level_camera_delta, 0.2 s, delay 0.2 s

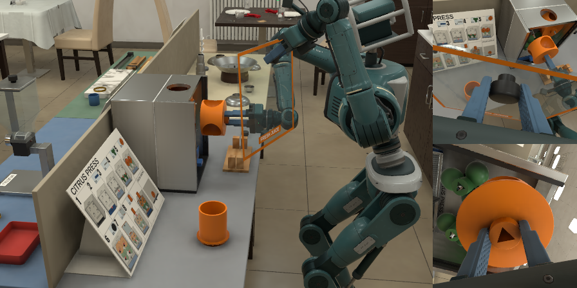R 37 668 1680, -99 3 14, -10 -86 -50, 37. L 147 361 1340, -60 67 44, 59 1 81, 35. Base. Camera 1685, 0 41 91, 100 1 0

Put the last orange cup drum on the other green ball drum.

R492499500500499504463 L501499500500500500465
